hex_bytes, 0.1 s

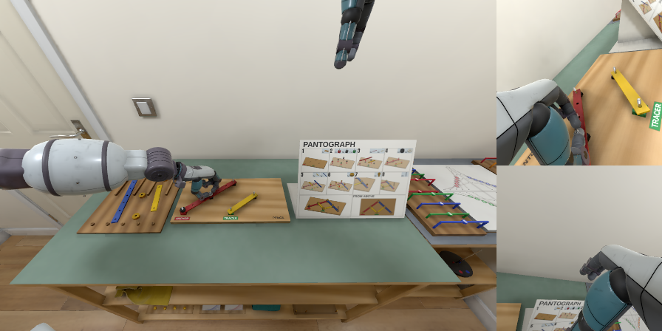R 208 42 433, 0 100 0, 45 0 89, 119, tips 21 -14 152, 30 130 154, 6 130 155. L -160 535 467, 13 99 -5, -63 5 -77, 3, tips 24 -40 133, 27 -73 136, 8 -55 82. Base. Camera 570, 0 63 77, 100 0 0

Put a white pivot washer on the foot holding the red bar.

8008008008008008000008008008008008008008008008007FE7FD809800800800FFF800800800800800800800800800800800800
